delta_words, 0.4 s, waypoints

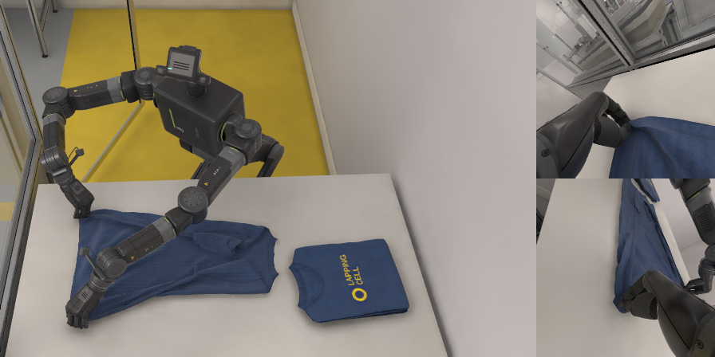R -520 1649 1217, -13 99 -10, 87 7 -49, 0, tips 13 52 123, 21 47 125, 2 47 125, -13 47 122, -28 48 109. L -451 1652 814, -13 98 -15, 63 20 75, 0, tips 14 -45 121, 17 -59 126, 4 -56 125, -12 -50 122, -27 -53 109. Base. Camera 2465, 6 76 65, 100 -8 0

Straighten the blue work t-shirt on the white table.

R down 4 tipaway 0 open 1t506528484i497482490m503491495r500501500l500500500 L right 2 up 2 near 2 tipaway 0t504478489i503521491m501508497r500500500l500500500 B500500500
